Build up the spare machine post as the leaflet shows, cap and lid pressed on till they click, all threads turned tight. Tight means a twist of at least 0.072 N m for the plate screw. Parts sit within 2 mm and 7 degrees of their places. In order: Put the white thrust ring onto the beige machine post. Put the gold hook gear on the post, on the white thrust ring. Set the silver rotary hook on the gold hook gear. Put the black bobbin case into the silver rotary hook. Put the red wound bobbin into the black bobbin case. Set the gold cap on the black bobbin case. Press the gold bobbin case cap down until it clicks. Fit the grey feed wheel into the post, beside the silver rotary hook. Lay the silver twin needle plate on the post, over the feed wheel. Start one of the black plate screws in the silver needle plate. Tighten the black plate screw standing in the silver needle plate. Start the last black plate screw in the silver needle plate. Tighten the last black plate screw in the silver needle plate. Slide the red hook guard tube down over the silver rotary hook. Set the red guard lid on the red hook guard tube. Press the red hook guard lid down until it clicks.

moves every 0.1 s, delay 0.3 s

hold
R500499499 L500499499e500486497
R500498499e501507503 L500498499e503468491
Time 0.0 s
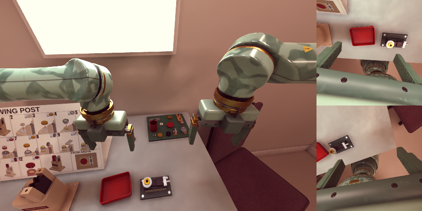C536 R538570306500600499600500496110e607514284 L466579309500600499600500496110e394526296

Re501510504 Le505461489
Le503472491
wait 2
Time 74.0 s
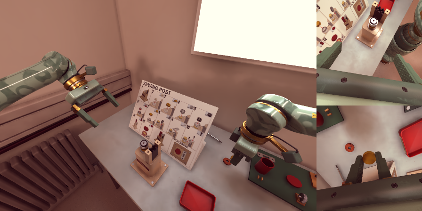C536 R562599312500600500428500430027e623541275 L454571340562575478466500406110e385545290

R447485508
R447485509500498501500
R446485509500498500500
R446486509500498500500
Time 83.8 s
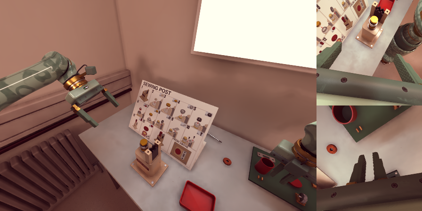C536 R603607296498600500558501419016e638543232 L454571340562575478466500406110e385545290

R541514490500486499500
R531518493500490499500
R519524496500494499500e500504498 Le500499500
R510526498
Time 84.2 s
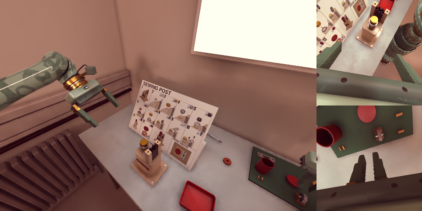C536 R623612292498600500575502434016e638545221 L454571340562575478466500406110e384545290

R504517499
R501506499
hold
hold
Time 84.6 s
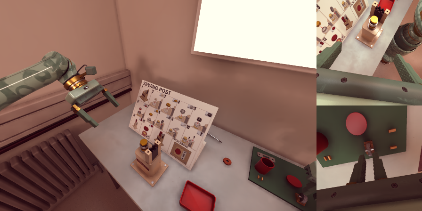C536 R629621290499600500579501438016e638546221 L454571340562575478466500406110e384544290

hold
hold
hold
R500500501
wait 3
R500505500
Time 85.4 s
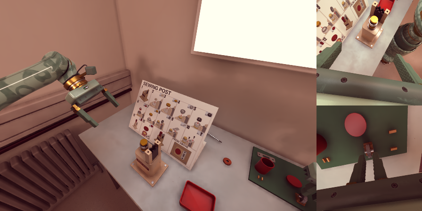C536 R629622291499600501578501438016e638546221 L454571340562575478466500406110e384544290

R501511500
R501513500
R501511500
R500507500
hold
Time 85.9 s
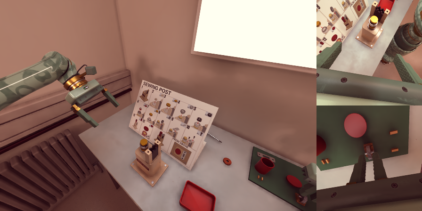C536 R629625291499600500578501438016e638546222 L454571340562575478466500406110e384544290

hold
R500499499500500500484
hold
hold
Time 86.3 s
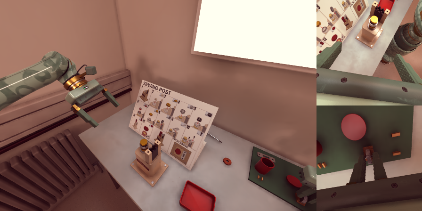C536 R629627291499600500578501438016e638546223 L454571340562575478466500406110e384544290

hold
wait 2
R500482500
R498465501
R490453502
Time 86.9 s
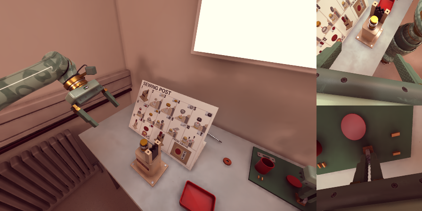C536 R629627291499600500578501438007e638546223 L454571340562575478466500406110e384544290

R479451504
R465459507500501500500
R453470510
R446480511
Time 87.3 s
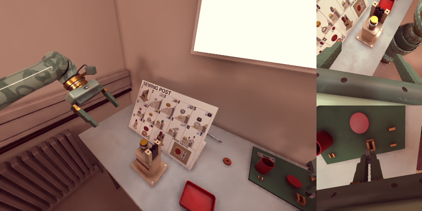C536 R625610292499600501578501438007e638545220 L454571340562575478466500406110e384544290

R444484511
R443486511
R442486511e495489547
R441486511e491484551
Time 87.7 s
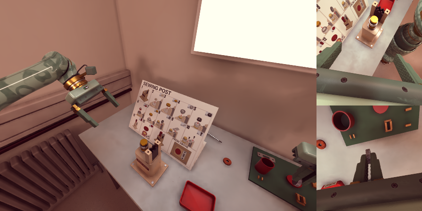C536 R607601295500600500578500437007e638543227 L454571340562575478466500406110e384544290

R442486511
R443486511
R442486511
R442486511
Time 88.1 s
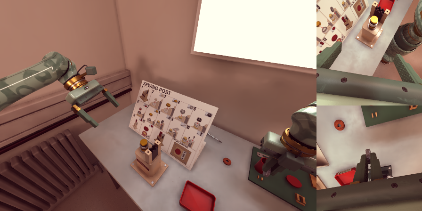C536 R581595300501600500578500437007e635537252 L454571340562575478466500406110e385544290

R442486511500501501500
R442486511
R442486511
R442486511
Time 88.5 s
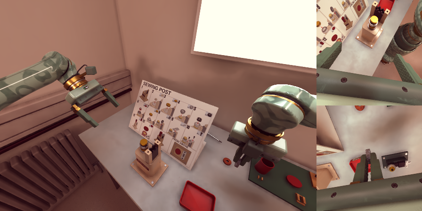C536 R558589305501600499578499437007e623532274 L454571340562575478466500406110e385544290

R442486511
R442487511
R442488511
R441491511
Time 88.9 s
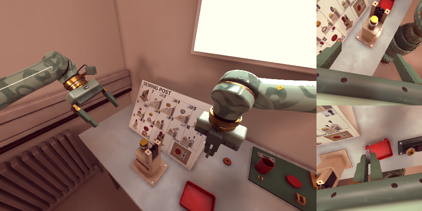C536 R535584309501600499577499437007e605528292 L454571340562575478466500406110e385544290

R441494511
R444498511
R449502510
R464511507
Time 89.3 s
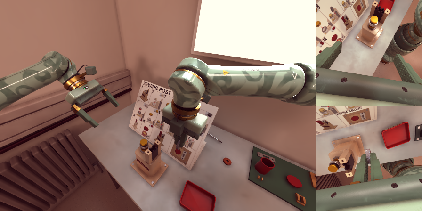C536 R511580314501600499577498437007e582526302 L454571340562575478466500406110e385544290

R479518503
R492514501
hold
R500500500
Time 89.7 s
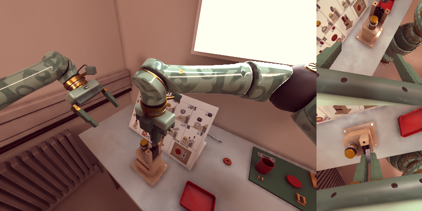C536 R496584317501600499577499437007e567528306 L454571340562575478466500406110e385544290

hold
R500500500
R500501500500501500500
R500503500
R500503500500501500500
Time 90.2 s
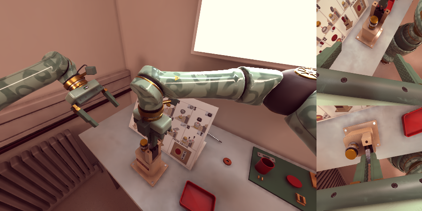C536 R495586317500600499577499437007e567529306 L454571340562575478466500406110e385544290

R501502500
R501501499
R500500499
hold
